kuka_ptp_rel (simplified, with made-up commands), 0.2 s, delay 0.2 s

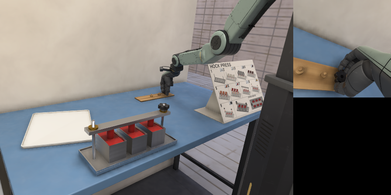R joints -15 27 48 -13 -37 19, 728 169 30, 3 0 -100, 100 6 3, 36, tips 19 29 149, 31 84 150, 8 84 150, -13 49 80. Torso joints 810. Base. Camera -562 523 448, 93 -17 -33, -16 -99 6

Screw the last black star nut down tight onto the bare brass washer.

GRIP(17.9)
SET_thumb({thumb_x 1.9, thumb_y 17.9, thumb_z -3.7})
SET_index({index_x -0.8, index_y -8.0, index_z -1.7})
SET_middle({middle_x 0.0, middle_y -2.3, middle_z -1.6})
SET_ring({ring_x 0.0, ring_y 0.0, ring_z -3.1})
